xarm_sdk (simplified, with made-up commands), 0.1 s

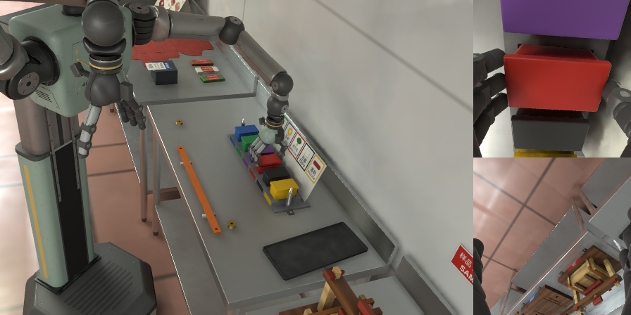R 455 -310 549, 0 0 -100, 0 100 0, 126, tips 0 -75 145, 23 74 147, 0 74 147, -23 74 147. L 518 451 78, 0 0 -100, 64 77 0, 85, tips 0 55 145, 23 -48 146, 0 -48 146, -23 -48 146. Base. Camera 1033 -917 1101, -35 74 -58, 86 49 11
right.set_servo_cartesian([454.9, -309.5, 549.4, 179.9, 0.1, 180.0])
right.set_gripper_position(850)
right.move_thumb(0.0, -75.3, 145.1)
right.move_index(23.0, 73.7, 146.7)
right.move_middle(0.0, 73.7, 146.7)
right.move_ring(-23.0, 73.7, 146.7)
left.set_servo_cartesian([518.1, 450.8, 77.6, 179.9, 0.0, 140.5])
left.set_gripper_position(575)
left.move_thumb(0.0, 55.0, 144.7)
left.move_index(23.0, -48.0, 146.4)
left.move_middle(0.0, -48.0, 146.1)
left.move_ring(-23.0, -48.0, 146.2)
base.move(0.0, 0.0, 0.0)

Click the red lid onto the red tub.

right.set_servo_cartesian([455.1, -309.4, 549.2, 179.9, 0.0, 180.0])
right.move_index(23.0, 73.6, 146.8)
right.move_middle(0.0, 73.6, 146.8)
right.move_ring(-23.0, 73.6, 146.8)
left.set_servo_cartesian([518.8, 450.5, 73.5, 179.9, 0.0, 140.5])
left.set_gripper_position(475)
left.move_thumb(0.0, 42.5, 145.2)
left.move_index(23.0, -41.7, 146.5)
left.move_middle(0.0, -41.8, 146.2)
left.move_ring(-23.0, -40.8, 146.3)
base.move(0.0, -0.1, 0.0)
